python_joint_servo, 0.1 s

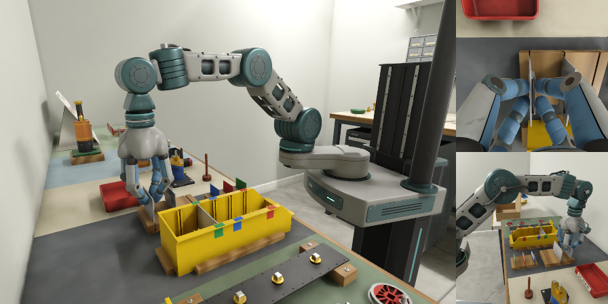R joints 17 -37 43 58 0 79 -132, 683 112 931, 0 0 -100, -87 48 0, 15, tips 0 -16 158, 18 0 157, 0 18 158, -16 0 158. Torso joints 530. Base. Camera 644 684 1188, -25 -93 -28, -97 26 -1
arm.servo_j([0.305, -0.640, 0.746, 1.011, 0.004, 1.387, -2.304])
arm.gripper.move(0.015)
arm.move_thumb(0.000, -0.016, 0.158)
arm.move_index(0.018, 0.000, 0.157)
arm.move_middle(0.000, 0.018, 0.158)
arm.move_ring(-0.016, 0.000, 0.158)
torso.move(0.530)
base.move(0.000, 0.000, 0.000)

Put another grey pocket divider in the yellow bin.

arm.servo_j([0.303, -0.636, 0.742, 1.007, 0.003, 1.395, -2.304])
arm.gripper.move(0.014)
arm.move_thumb(0.000, -0.013, 0.156)
arm.move_index(0.015, 0.000, 0.156)
arm.move_middle(0.000, 0.015, 0.156)
arm.move_ring(-0.012, 0.000, 0.156)
